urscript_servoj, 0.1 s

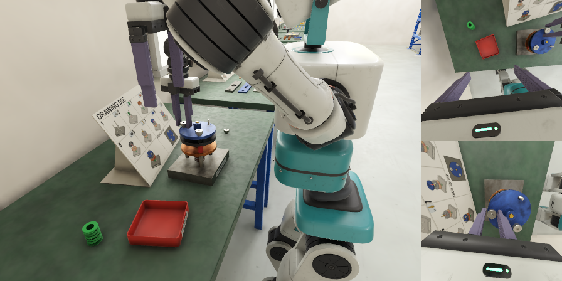R joints 103 20 -93 89 -77 92 -10, 468 -59 1018, 0 0 -100, -98 20 0, 33. L joints 145 46 -106 96 131 -110 53, 366 238 1236, 0 0 -100, 0 -100 0, 128. Torso joints 369. Base. Camera 112 724 1394, 28 -84 -47, -96 -29 -5
servoj([1.8060, 0.3545, -1.6222, 1.5511, -1.3514, 1.6091, -0.1761]) # right
rq_move(188) # right
servoj([2.5367, 0.7959, -1.8547, 1.6802, 2.2878, -1.9188, 0.9205]) # left
rq_move(0) # left
set_torso([0.369])
set_base([0.000, 0.000, 0.0000])

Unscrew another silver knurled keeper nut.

servoj([1.8337, 0.3555, -1.6547, 1.5529, -1.3255, 1.5833, 0.3244]) # right
servoj([2.5379, 0.7945, -1.8539, 1.6763, 2.2888, -1.9214, 0.9194]) # left
set_torso([0.368])
set_base([0.000, 0.000, -0.0001])
